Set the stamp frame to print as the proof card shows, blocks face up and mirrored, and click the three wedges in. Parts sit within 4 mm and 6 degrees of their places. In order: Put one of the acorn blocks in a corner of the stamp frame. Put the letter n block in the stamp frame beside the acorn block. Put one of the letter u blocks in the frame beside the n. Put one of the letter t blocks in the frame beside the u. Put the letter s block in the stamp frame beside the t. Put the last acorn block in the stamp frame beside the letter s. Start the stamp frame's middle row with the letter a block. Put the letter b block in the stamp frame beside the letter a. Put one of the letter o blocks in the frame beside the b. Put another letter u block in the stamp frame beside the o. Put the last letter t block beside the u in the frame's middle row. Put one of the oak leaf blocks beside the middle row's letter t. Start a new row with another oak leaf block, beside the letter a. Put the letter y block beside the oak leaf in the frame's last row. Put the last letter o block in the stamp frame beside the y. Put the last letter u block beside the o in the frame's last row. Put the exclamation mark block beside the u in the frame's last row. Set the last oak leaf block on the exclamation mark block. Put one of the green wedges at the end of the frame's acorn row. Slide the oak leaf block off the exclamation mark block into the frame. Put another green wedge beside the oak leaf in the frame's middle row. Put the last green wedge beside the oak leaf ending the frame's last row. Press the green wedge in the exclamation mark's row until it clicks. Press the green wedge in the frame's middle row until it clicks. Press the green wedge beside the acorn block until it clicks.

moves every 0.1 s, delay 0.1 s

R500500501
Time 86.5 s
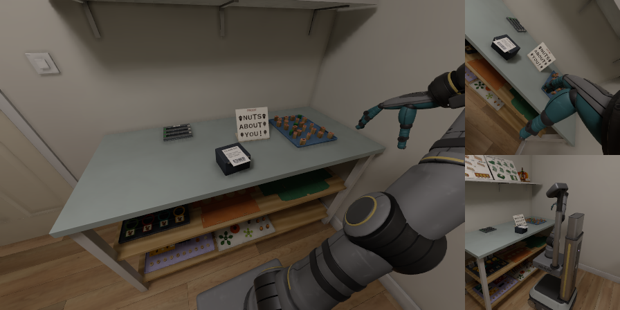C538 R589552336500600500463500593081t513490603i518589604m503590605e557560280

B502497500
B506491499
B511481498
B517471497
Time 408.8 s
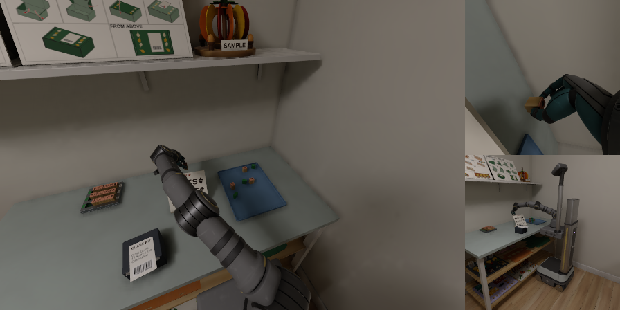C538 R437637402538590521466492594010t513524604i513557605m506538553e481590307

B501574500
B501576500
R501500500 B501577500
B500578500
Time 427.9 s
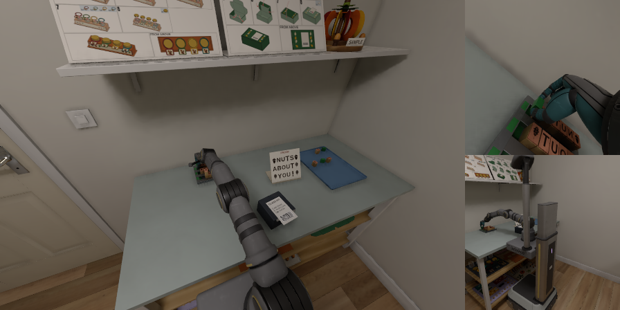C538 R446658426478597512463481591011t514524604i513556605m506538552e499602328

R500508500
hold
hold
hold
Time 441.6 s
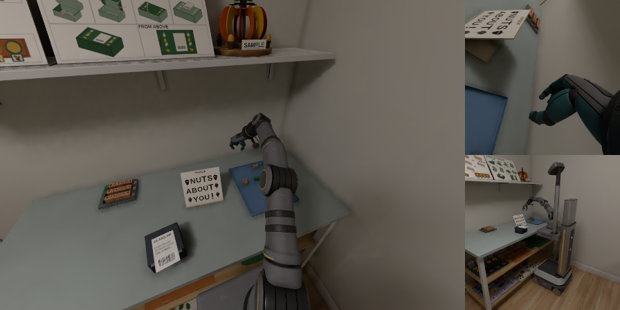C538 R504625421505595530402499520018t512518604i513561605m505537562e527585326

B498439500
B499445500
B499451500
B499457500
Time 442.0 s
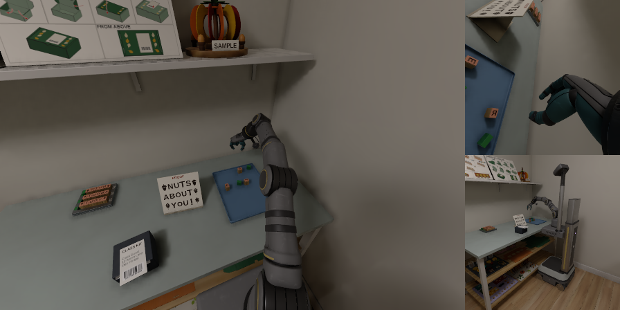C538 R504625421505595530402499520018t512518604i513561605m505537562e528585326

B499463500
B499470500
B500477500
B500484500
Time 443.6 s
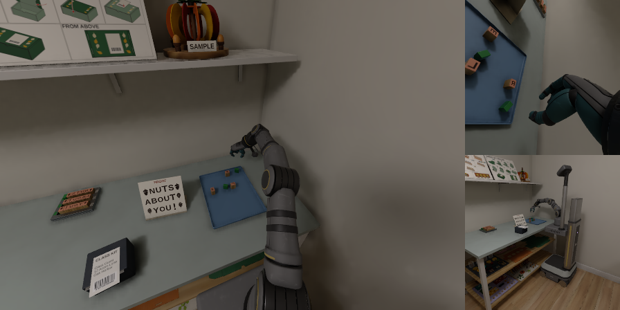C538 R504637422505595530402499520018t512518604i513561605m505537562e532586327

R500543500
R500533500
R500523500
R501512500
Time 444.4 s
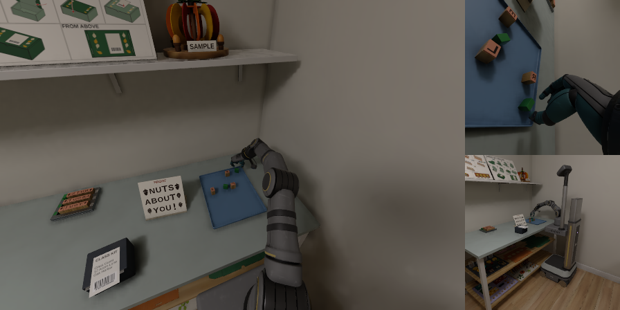C538 R505656422506595530402500519018t512518604i513561605m505537562e534591330

R498508501
R497516502500501501500
R497521503
R498517502t500502500i500498500
R499511501t500504500i500496500
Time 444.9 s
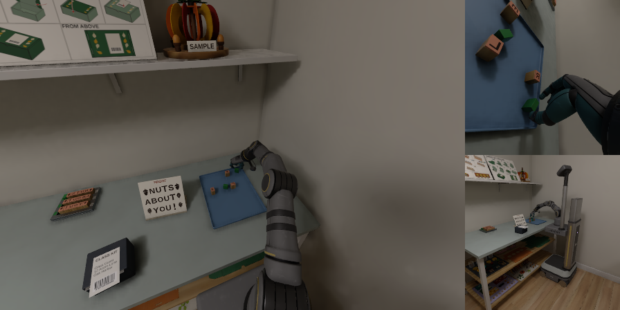C538 R504659422506595530402500519018t512518604i513561605m505537562e534594331

R500504500t500504500i500496500
Rt500504500i500495500
Rt500504500i500495500
hold
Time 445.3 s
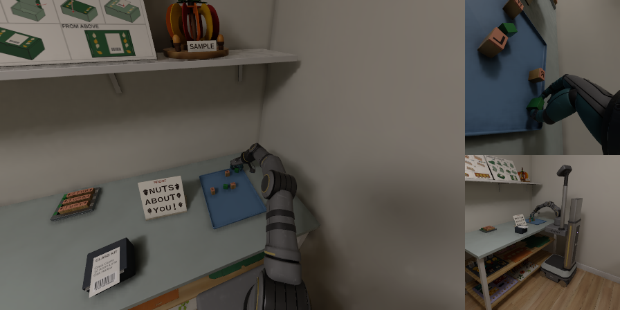C538 R504663422506595530402499520013t512522604i513557605m505537562e534595331

hold
Rt501507498i501493498m500500498
R500499500t501509497i501491497m500500497
R500493500t501511497i502490497
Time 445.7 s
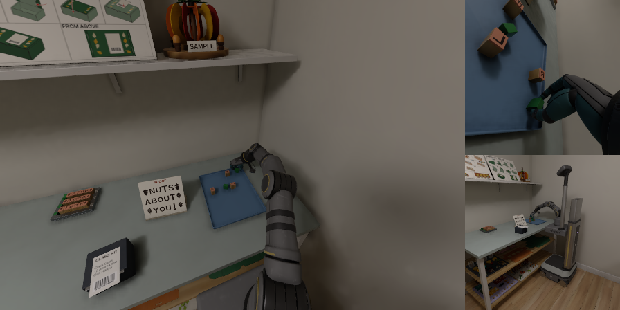C538 R504663422506595530402499520011t513523604i513555605m505537561e534595331

R500485500m500500497
R500474500t501510498
R499466500500501500500m500500497
R493466500500505500500
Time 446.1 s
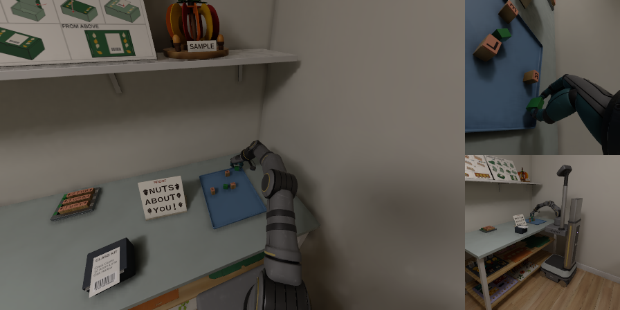C538 R504657422506595530402499520010t513523604i514555605m505537558e533593331

R485471501500511500500
R473481501499520500500m500500498
R463488502499528499500
R455494502500534499500
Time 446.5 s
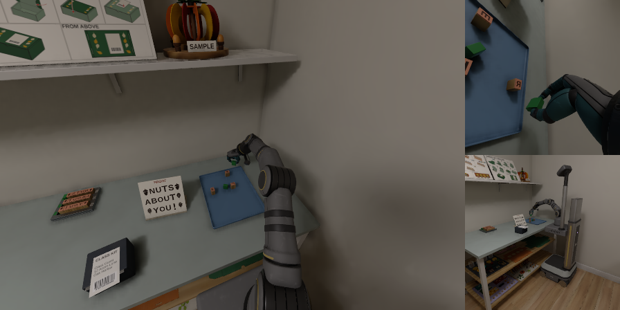C538 R498648423510595528406500535010t513523604i514555605m505537556e530586328

R452496503500537499500m500500498
R451494504501539500500
R451491504501538500500
R454489504501536500500
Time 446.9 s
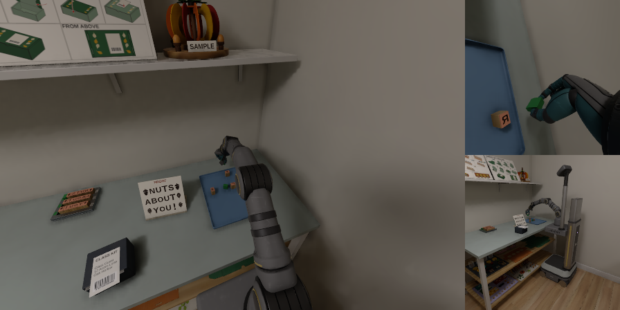C538 R482647423522595520430501571010t513523604i514555605m505537553e513582324

R460489504501532500500
R469491503501525500500
R478494501501517500500
R488497500500509500500
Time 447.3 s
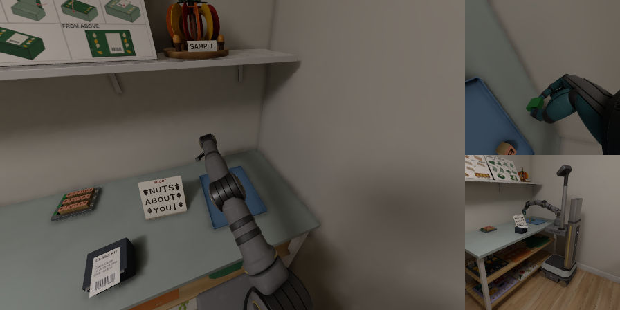C538 R469643424528595512460500591010t513523604i514555605m505537553e496590322

R495499500500504500500
hold
hold
hold
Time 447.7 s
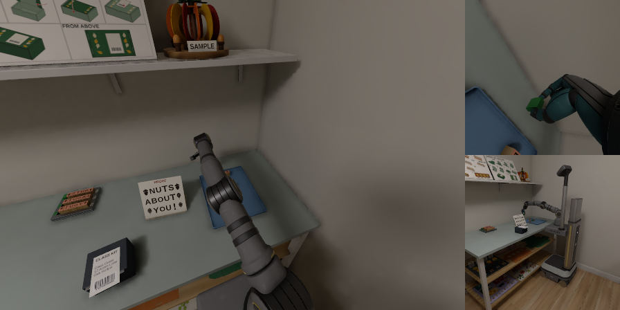C538 R467643424529595511465500594010t513523604i514555605m505537553e493594322

hold
hold
R502499500
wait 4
B500503500
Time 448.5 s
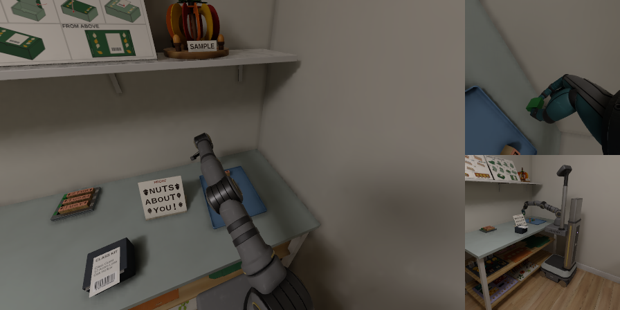C538 R467643424529595511465500594010t513523604i514555605m505537553e494594322

B500509500
B500516500
B501523500
B501530500
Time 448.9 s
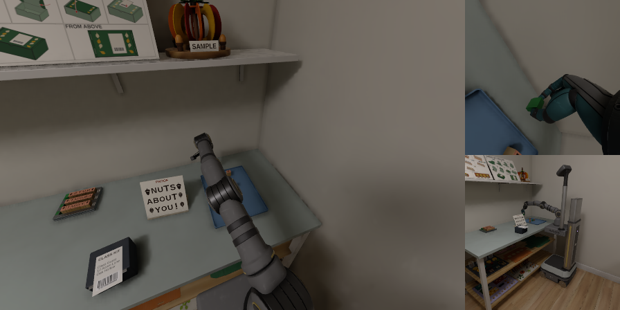C538 R467643424529595511465500594010t513523604i514555605m505537553e493594322

B501536500
B500542500
Rt502510498i500490498m500501499 B501547500
B501553500
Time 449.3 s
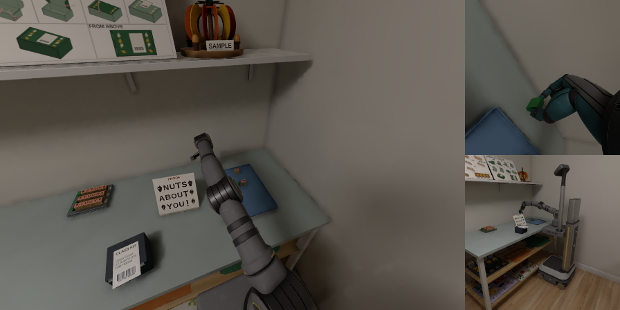C538 R467643424529595511465500594010t513523604i514555605m505537553e493594322

B501558500
B501562500
B501566500
B502570500
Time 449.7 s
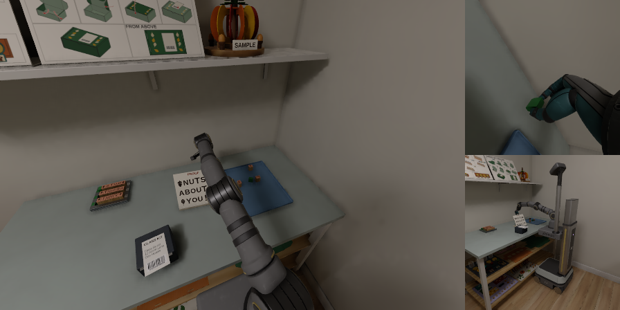C538 R467643424529595511465500594011t514524605i512555606m505538552e493594322

B502573500
B502575500
B501577500
B501578500
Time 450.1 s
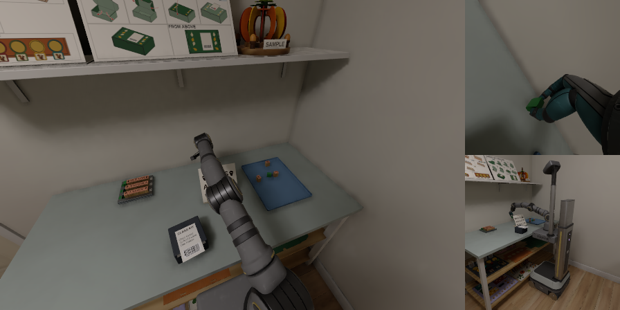C538 R467643424529595511465500594011t514524605i512555606m505538552e494594322

B501579500
B502579500
B502578500
Rt500510497i502490497 B501577500
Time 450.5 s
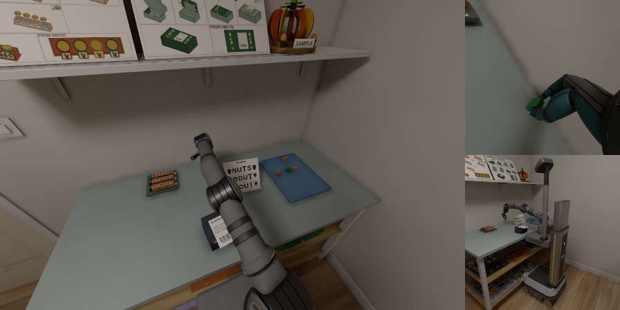C538 R467643424529595511465500594011t514524605i512555606m505538552e490594321

B501575500
B501573500
B502569500
B501566500
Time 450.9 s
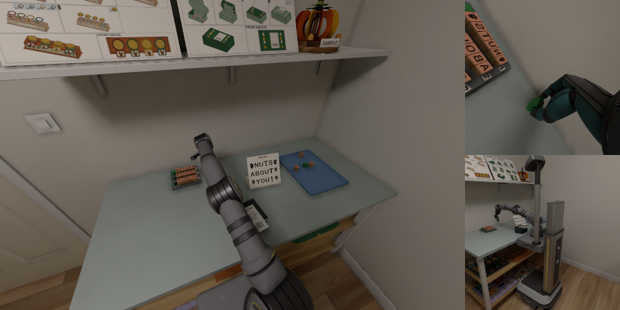C538 R467643424529595511465500594010t513524604i513555606m505538552e490594321

B501562500
B501557500
B501552500
R502500501 B501547501
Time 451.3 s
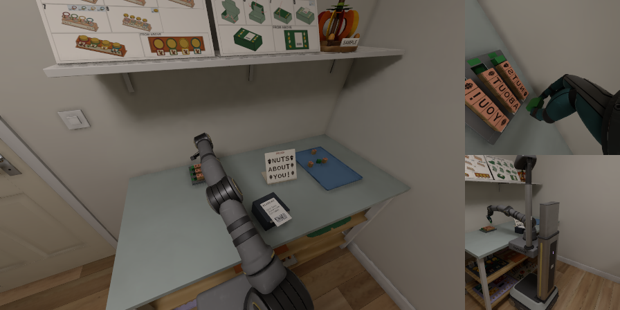C538 R467643424529595511465500594010t513524604i513555605m505538552e494594322

B501541500
B501535500
B501528500
B500522500
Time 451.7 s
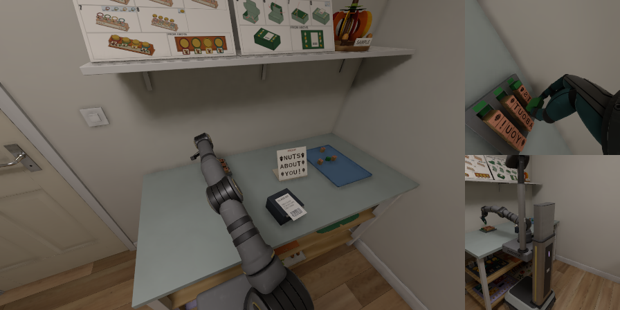C538 R468643424529595511465500594010t513524604i513555605m505538552e494594322

B500515500
B500509500
Rt499509497
hold
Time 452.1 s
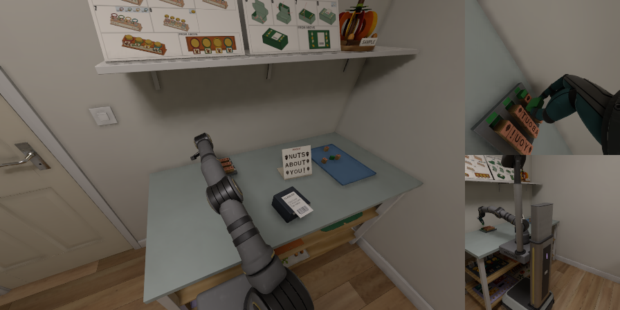C538 R468643424529595511465500594010t513524604i513555605m505538552e494594322

hold
R502509500500501500500
R502519500
R503524501501502500500t502510498
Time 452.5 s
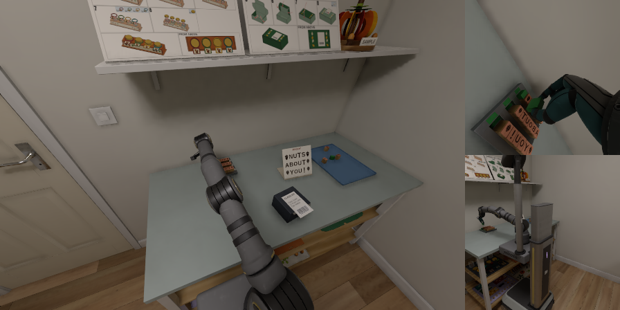C538 R467643424529595511465500594011t512523604i513555605m505538552e493594322

R503521501
R502513501
hold
R501501500
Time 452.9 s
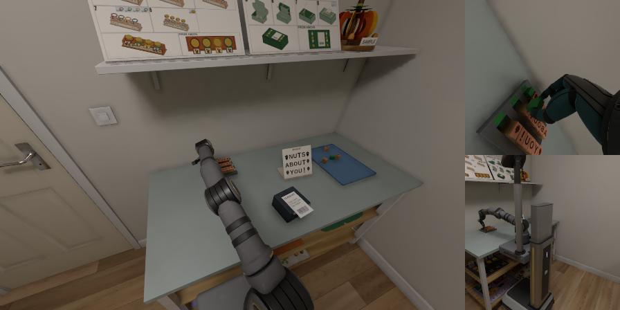C538 R468651424529595511466499594011t512523604i513555605m505538552e492596322

hold
hold
R500508500500501500500
R500517500501502501500
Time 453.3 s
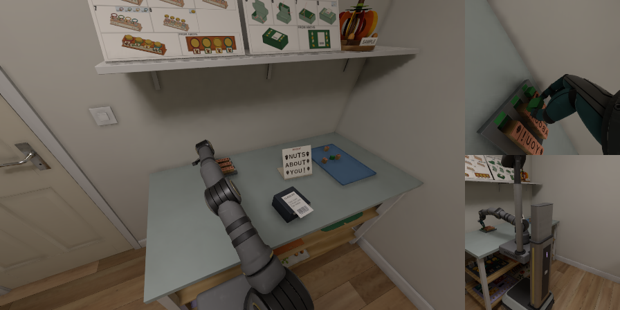C538 R468651424529595511466499594011t512523604i513555605m505538552e492596322

R499520500
R500517500
R500510500
R500507500
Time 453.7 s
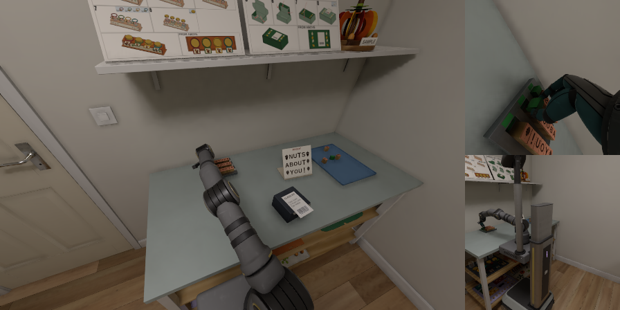C538 R468657424528595511468498595011t512523604i513555605m505538552e491598322

R500507500
R501508500
R501506500
hold
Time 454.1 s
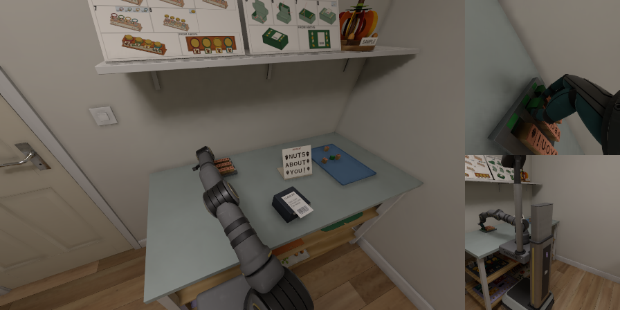C538 R468660424528595511468498595011t512523604i513555605m505538552e491599322

hold
hold
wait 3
R500499500
hold
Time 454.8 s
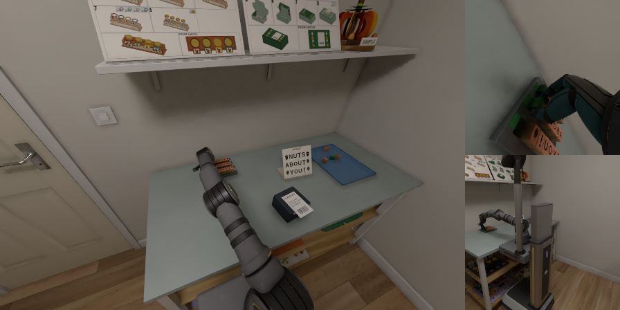C538 R468661424528595511468498595011t512524604i513555605m505538552e491599323

hold
hold
R500502500
R500504500t502507498i501492498
Rt500502500i500497500
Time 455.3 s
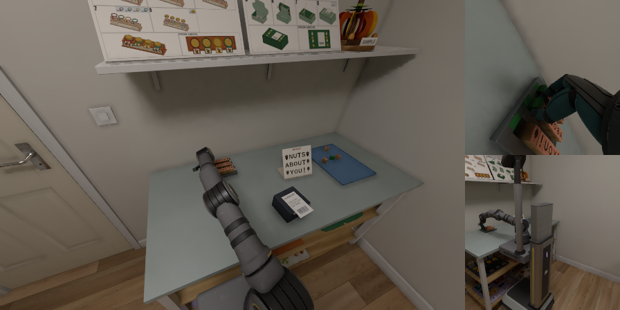C538 R468661424528595511468498595011t512524604i513555605m505538552e491600323

Rt500499500i500501500
Rt500499500i500501500
Rt500498500i500502500
Rt500498500i500502500
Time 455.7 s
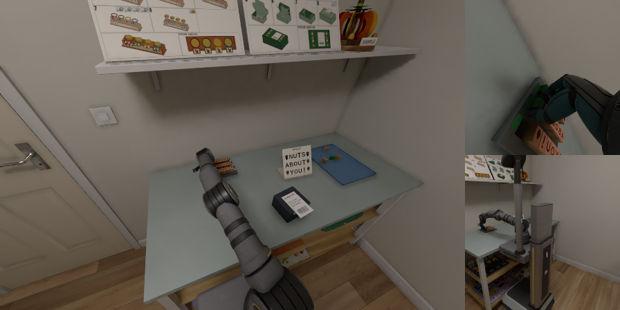C538 R468662424528595511468498595013t512522604i513557606m505538552e491600323

Rt500498500i500502500
Ri500502500m500499502
Rm500499503
hold
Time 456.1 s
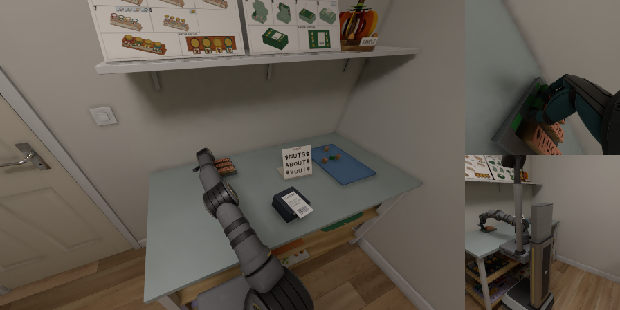C538 R468662424528595511468498595016t512520604i513559606m505537553e491600323

R501498500
R501489500
R502472500
R509434499500497499500m500500503
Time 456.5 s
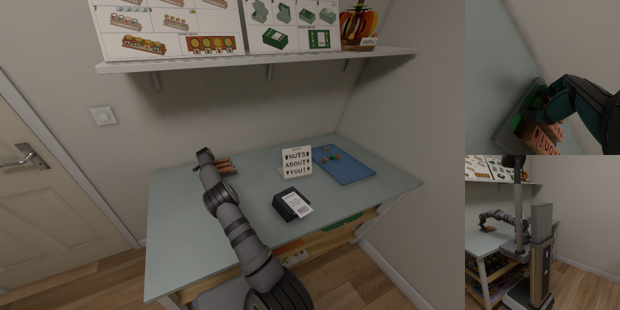C538 R468660424528595511468498595016t512520604i513560606m505537555e491600322

R520402497500493499500m500500505
R537402494500487498500m500500505
R553428492500483498500m500500504
R562460491500479498500
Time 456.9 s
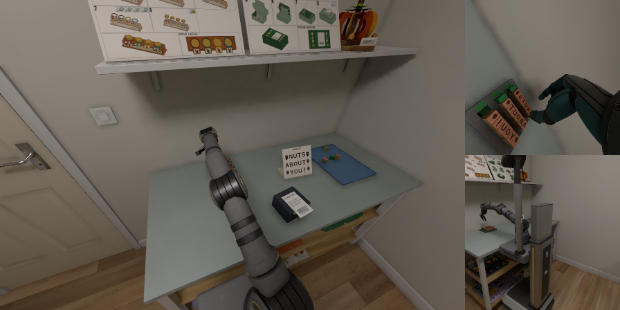C538 R476631423529595515459498591016t512520604i513560606m505537560e497586320

R566477491501478498500m500500502
R568488491501477498500
R568493491501476497500
R569496491501476497500
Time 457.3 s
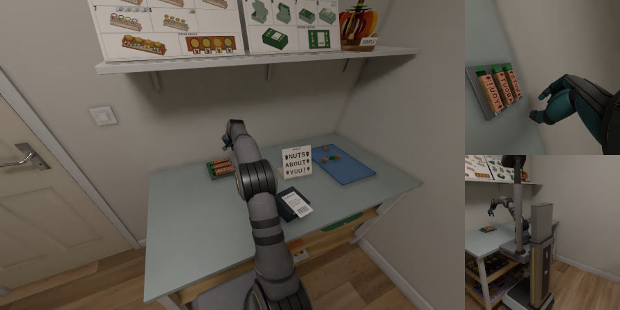C538 R498623421526594523437499577016t512520604i513560606m505536562e513571315

R568497491502476497500
R569499490502476498500
R569500490502476498500
R570500491502476499500
